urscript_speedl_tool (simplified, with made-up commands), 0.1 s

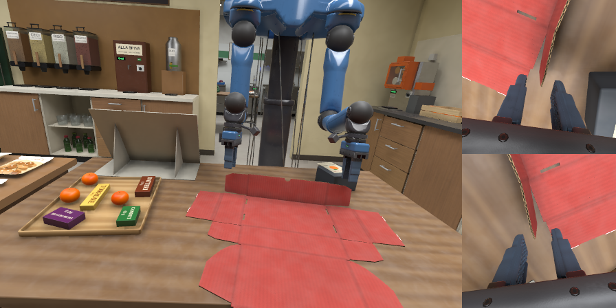R 15 315 818, -3 98 -17, -31 -17 -93, 34. L 432 315 758, -2 98 -17, -4 17 98, 34. Base. Camera 424, 2 32 95, 100 -6 0

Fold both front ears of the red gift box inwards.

right: speedl(in_tool([0.000, -0.032, 0.138, 0.09, 0.01, 0.09]), a=5)
right: rq_move(163)
left: speedl(in_tool([-0.010, 0.029, 0.137, -0.12, 0.00, -0.09]), a=5)
left: rq_move(163)
set_base([0.000, 0.000, 0.00])
